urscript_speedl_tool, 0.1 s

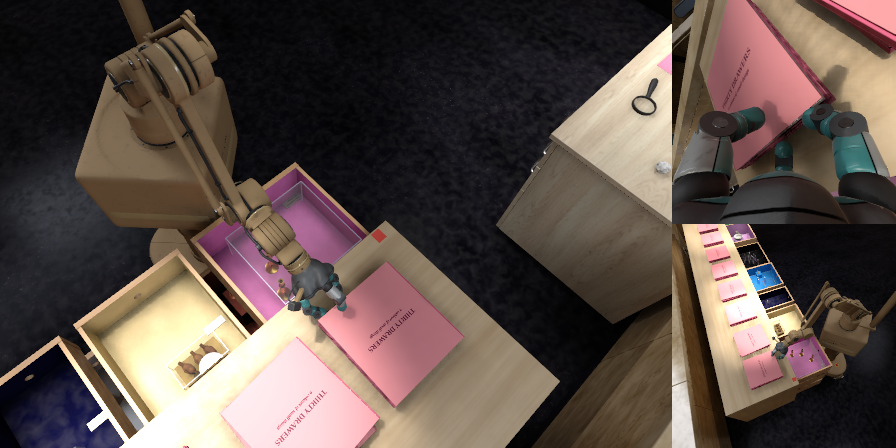R 14 1095 353, 58 66 -48, -53 75 39, 45, tips 0 -33 120, 29 16 119, -28 16 119. Camera 1151, 2 89 45, 100 -2 0

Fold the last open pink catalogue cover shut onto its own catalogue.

speedl(in_tool([-0.006, 0.026, -0.030, 0.00, 0.00, 0.00]), a=5)
rq_move(167)
set_thumb([0.000, 0.000, 0.000])
set_index([0.000, 0.000, 0.000])
set_middle([0.000, 0.000, 0.000])
